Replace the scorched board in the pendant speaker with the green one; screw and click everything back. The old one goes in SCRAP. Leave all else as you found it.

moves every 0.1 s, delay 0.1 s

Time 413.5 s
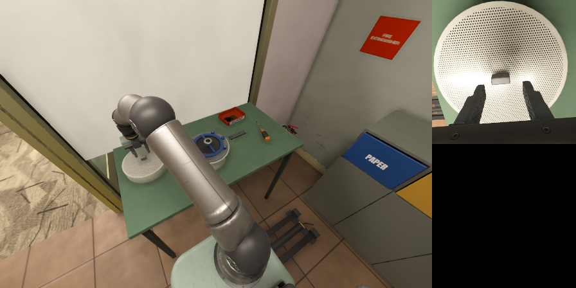C547 R404658380500600500587500549050e461558324

hold
hold
R500505500
R500510500
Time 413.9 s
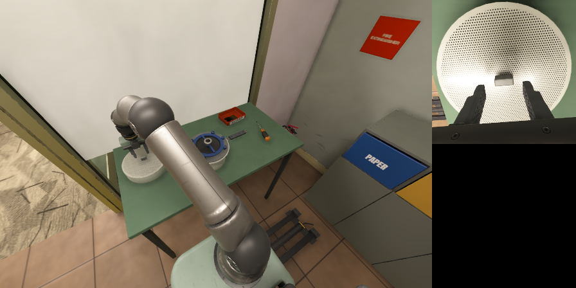C547 R403659380500600500587500549050e460559325

R500516500
R501519500
R500517500
R500513500
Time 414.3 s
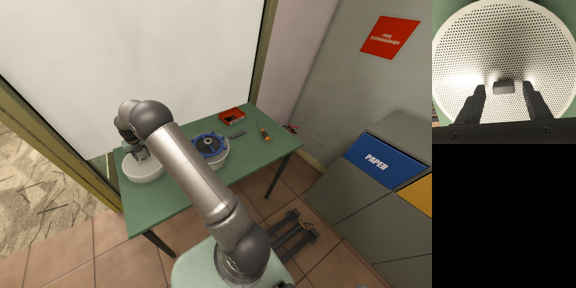C547 R403667380500600500587500549050e459562326

R500507500
hold
hold
R500500500501500500460
R500500500500500500460
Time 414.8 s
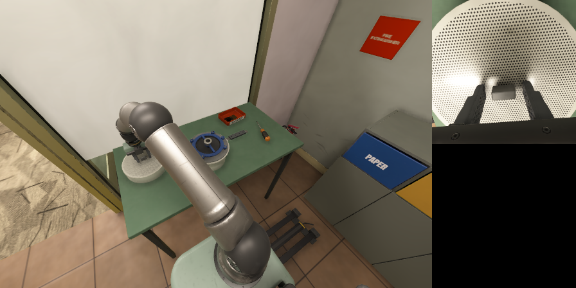C547 R403669380500600500587500549050e458562326

R500499500500500500460
R500500501500500500490
R500500500500500500490
R500500500500500500490
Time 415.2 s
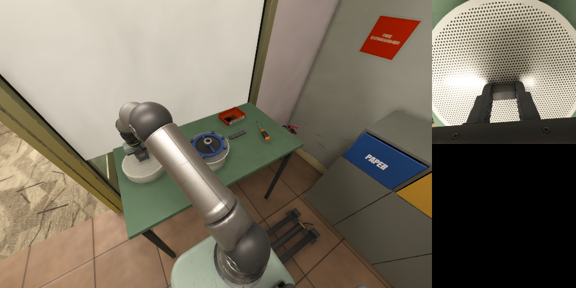C547 R403669380500600500587500549029e458563326

hold
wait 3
R500492500
R501483500
R507470501
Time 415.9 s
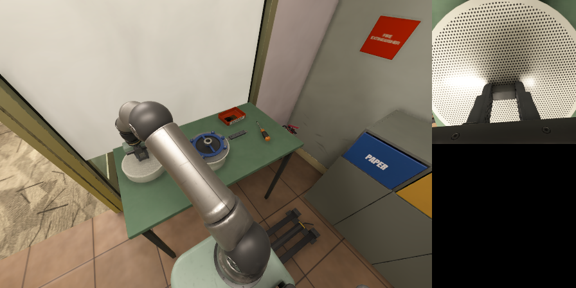C547 R403666380500600500587500549029e459562326

R515460502
R524455504
R531457505
R534459505
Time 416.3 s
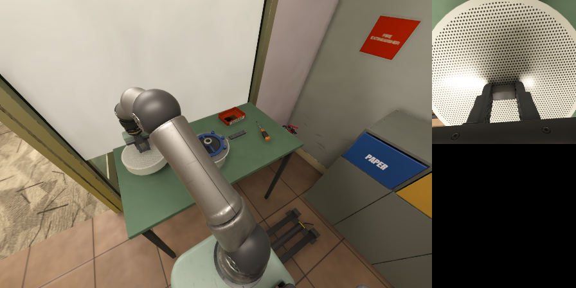C547 R411649381500600500587500549029e466552323

R536460505
R539463506
R542467507
R546478507
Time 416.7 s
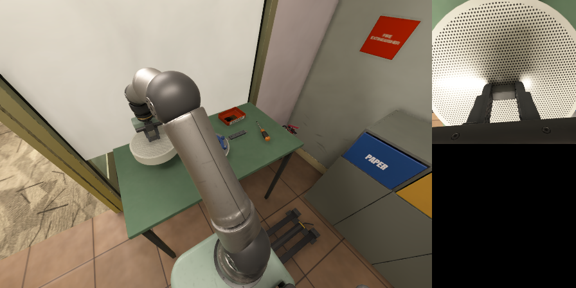C547 R430631384500600500587500549029e481539317

R550488507
R553494508
R553496509
R553497508
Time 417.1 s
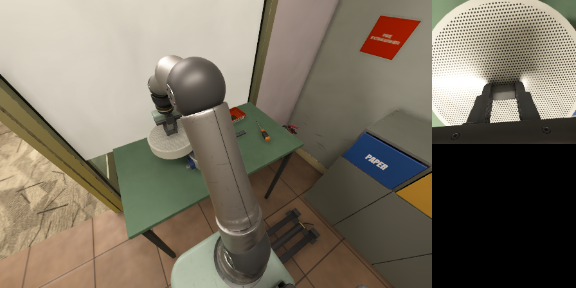C547 R450628387500600500587500549029e489534314

R553496508
R553496508
R552498508
R547504507
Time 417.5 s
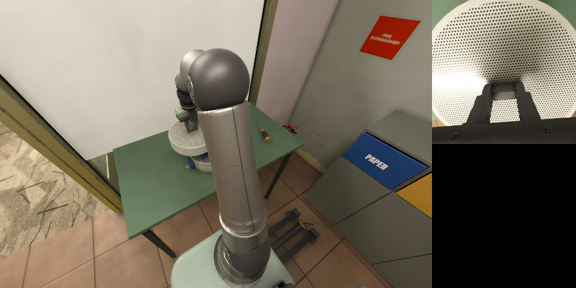C547 R476626391500600500587500549029e501530312

R540511506
R525515504
R510515502
R502509500
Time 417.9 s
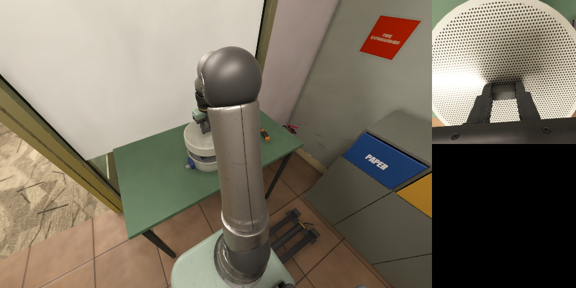C547 R488632393500600500587500549029e503531313

R500502500
hold
hold
R499505500
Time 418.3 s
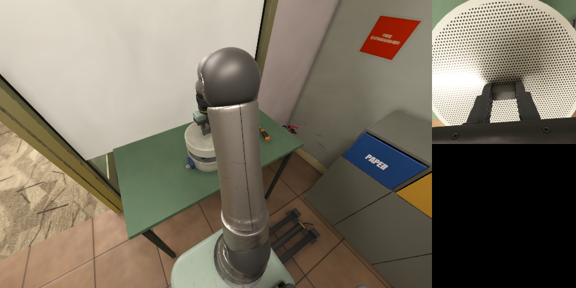C547 R488633393500600500587500549029e503531314

R500511499
R500517499
R500520500
R500517500
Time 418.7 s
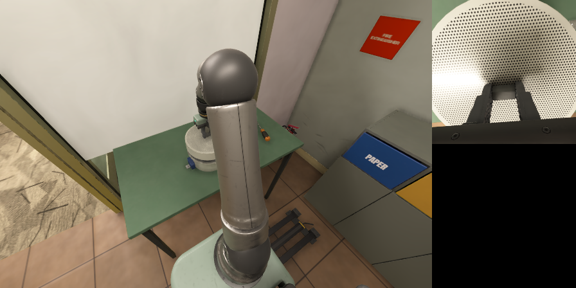C547 R488639393500600500587500549029e503532316

R500511500
R500507500
R500506500
R500506500
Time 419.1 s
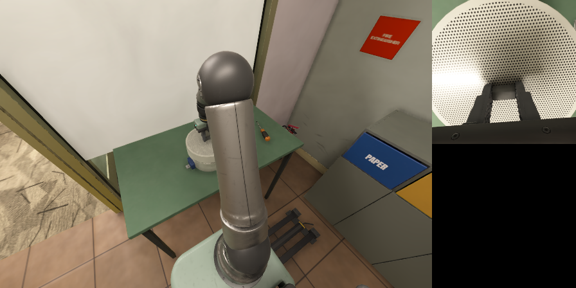C547 R488644393500600500587500549029e502534319

R500508500
R500511500
R500513500
R500514500
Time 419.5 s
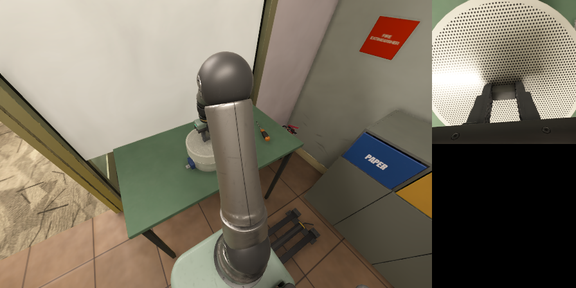C547 R488644393500600500587500549029e502534320

hold
hold
R500509500
R500506500
R500502500
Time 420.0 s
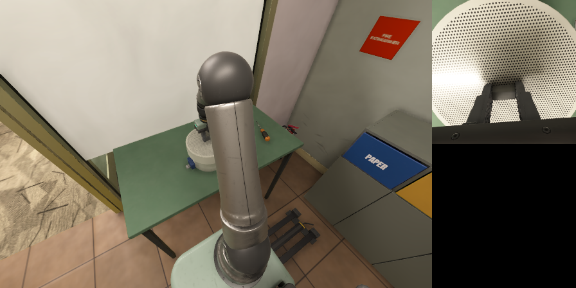C547 R488644393500600500587500549029e502534320

R500499500
R500498500
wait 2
R500499500500500500521
hold
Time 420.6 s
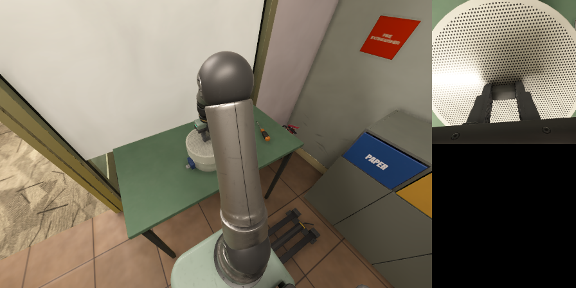C547 R488644393500600500587500549034e502534319

hold
hold
R500496500
R500489500
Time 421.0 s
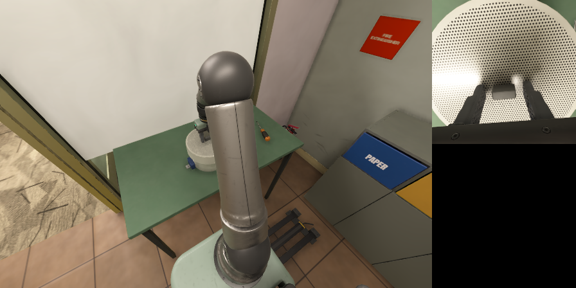C547 R488643393500600500587500549050e502534319

R501477499
R502464497
R504456492
R507455486
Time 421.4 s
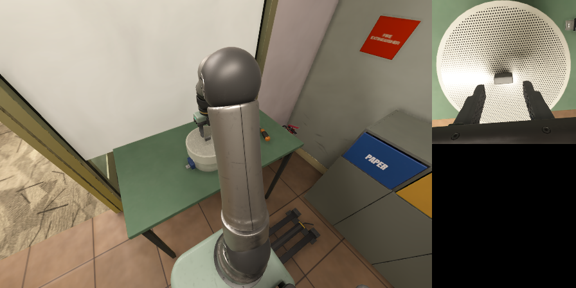C547 R489629391500600500587500549050e505530311

R508462485
R507475489
R504487494
hold
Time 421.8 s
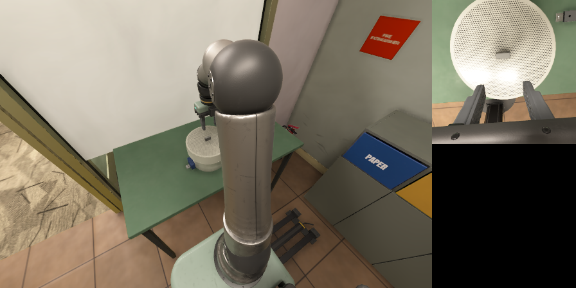C547 R491617386500600501587500549050e507526304

R500499500
hold
hold
hold
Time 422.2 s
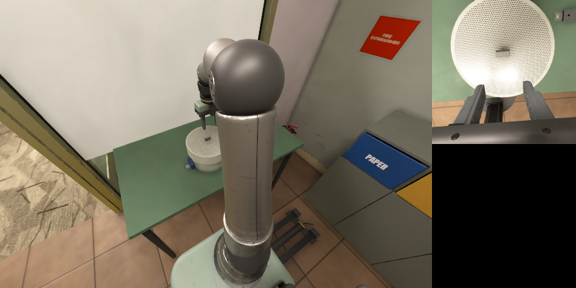C547 R492617386500600500587500549050e508526303

hold
hold
hold
hold
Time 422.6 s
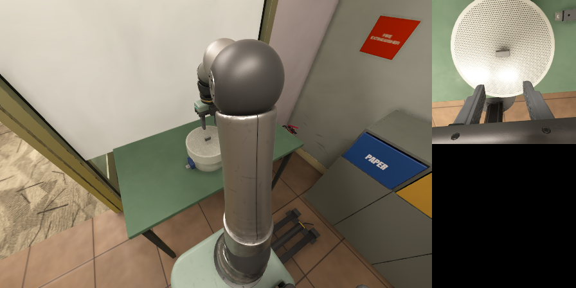C547 R492617386500600500587500549050e508526303

hold
hold
hold
hold
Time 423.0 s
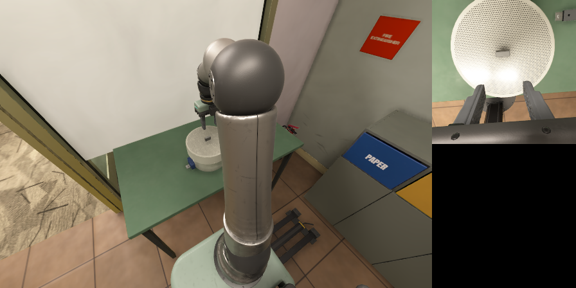C547 R492617386500600500587500549050e508526303

done
